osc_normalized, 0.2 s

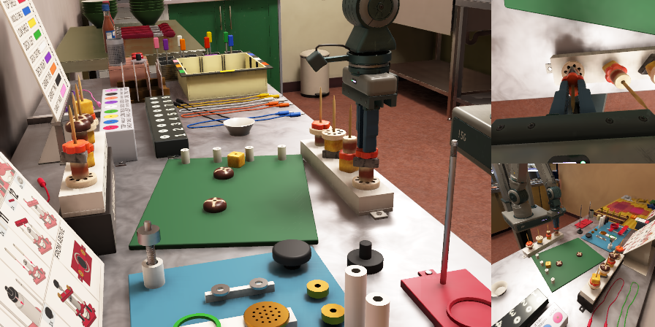R 416 94 112, 0 0 -100, 12 -99 0, 13. Base. Camera 690 975 422, -7 -93 -35, -99 10 -5

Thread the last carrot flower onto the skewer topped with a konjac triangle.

[0.000, 0.000, -0.013, 0.000, 0.000, 0.000, 0.76, 0.000, 0.000, 0.000]
